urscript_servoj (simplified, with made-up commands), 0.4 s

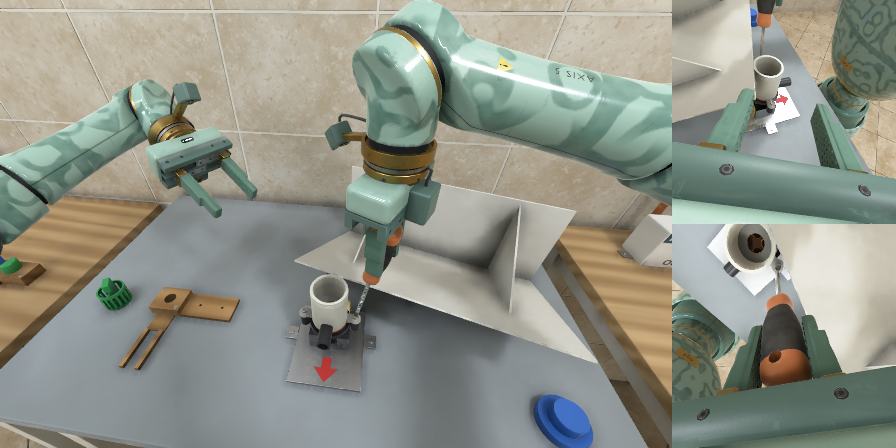R joints 112 14 -80 96 -123 126 -23, 454 -13 231, -1 0 -100, 89 -46 -1, 33. L joints 94 43 -69 63 -88 135 -135, 528 213 249, -45 -77 -45, -87 50 1, 54. Torso joints 242. Base. Head 8 39. Camera 193 12 487, 77 10 -63, 13 -99 0
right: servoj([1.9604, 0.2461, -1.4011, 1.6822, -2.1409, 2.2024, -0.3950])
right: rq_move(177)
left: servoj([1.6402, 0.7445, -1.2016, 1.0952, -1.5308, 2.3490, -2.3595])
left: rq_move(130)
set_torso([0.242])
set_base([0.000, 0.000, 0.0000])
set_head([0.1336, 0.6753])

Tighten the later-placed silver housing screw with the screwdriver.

right: servoj([1.9324, 0.2317, -1.3713, 1.6996, -2.1836, 2.2335, -0.1098])
right: rq_move(255)
left: servoj([1.6415, 0.7426, -1.2034, 1.0909, -1.5321, 2.3513, -2.3626])
set_base([0.000, 0.000, 0.0004])
